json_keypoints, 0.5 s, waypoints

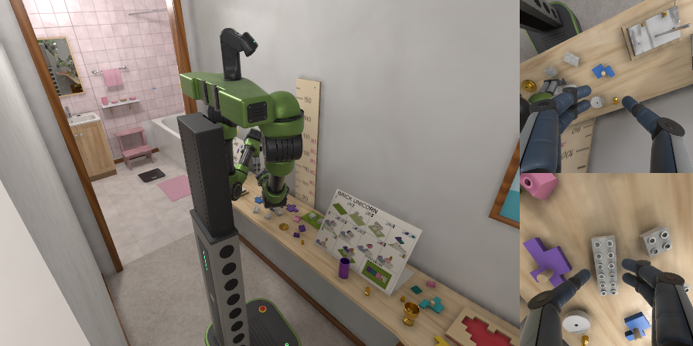R 355 253 894, 0 -1 -100, -99 16 0, 44, tips 0 -31 145, 12 30 146, -12 30 147. L 325 432 1094, 0 0 -100, 35 94 0, 44, tips 0 31 146, 12 -30 147, -12 -30 147. Base. Camera -403 -953 1893, 42 77 -47, 86 -50 -5
{"right": {"points": [354.9, 253.8, 1014.2, 386.0, 247.9, 894.2, 323.0, 258.1, 894.3], "thumb": [0.0, -31.0, 145.4], "index": [11.5, 29.7, 146.5], "middle": [-11.5, 30.0, 146.8]}, "left": {"points": [325.4, 432.1, 1213.6, 336.4, 461.9, 1093.6, 314.2, 402.2, 1093.6], "thumb": [0.0, 31.1, 145.5], "index": [11.5, -29.5, 147.0], "middle": [-11.5, -30.0, 147.0]}, "base": [0.0, 0.0, 0.000]}

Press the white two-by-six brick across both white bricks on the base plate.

{"right": {"points": [354.5, 253.5, 1000.6, 383.1, 248.3, 880.6, 325.3, 257.6, 880.6], "thumb": [0.0, -27.0, 145.4], "index": [11.5, 25.7, 146.5], "middle": [-11.5, 24.9, 146.8]}, "left": {"points": [325.5, 432.2, 1213.5, 336.5, 462.0, 1093.4, 314.3, 402.3, 1093.5], "thumb": [0.0, 31.2, 145.5], "index": [11.5, -29.6, 146.9], "middle": [-11.5, -29.5, 146.9]}, "base": [0.0, -0.1, 0.000]}
